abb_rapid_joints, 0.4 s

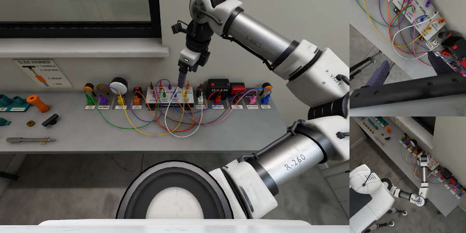R joints 70 102 -70 115 -69 93 171, 665 -49 1100, 9 12 -99, 85 -52 1, 93. Torso joints 664. Base. Head 0 55. Camera 242 0 1445, 57 0 -82, 0 -100 0
MoveAbsJ [70.2,102.5,-70.3,114.7,-69.3,93.4,170.5], vmax, fine, tool0;
g_MoveTo 92.9;
Set_torso [664.1];
Set_base [0.0,0.0,0.0];
Set_head [0.0,55.0];

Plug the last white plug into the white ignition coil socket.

MoveAbsJ [61.0,114.6,-66.7,111.4,-58.8,102.9,170.4], vmax, fine, tool0;
g_MoveTo 109.8;
Set_base [0.1,0.0,0.0];
Set_head [-0.1,54.9];
